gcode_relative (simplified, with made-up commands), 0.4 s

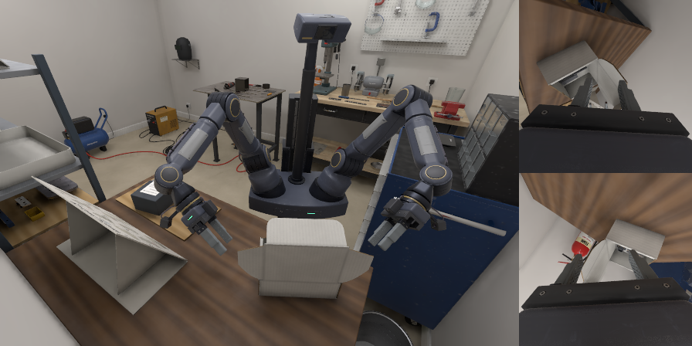R 578 -237 156, 34 70 -63, -86 -3 -50, 78. L 554 162 176, 50 -65 -57, 78 6 62, 43. Base. Camera 986 -113 640, -84 -7 -53, -9 100 1

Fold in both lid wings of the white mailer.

T1 G91 G1 X57.2 Y3.8 Z3.8 A5.3 B10.5 C-11.7 S78.0
T2 G91 G1 X56.3 Y9.6 Z-13.5 A-7.5 B16.2 C10.1 S78.5
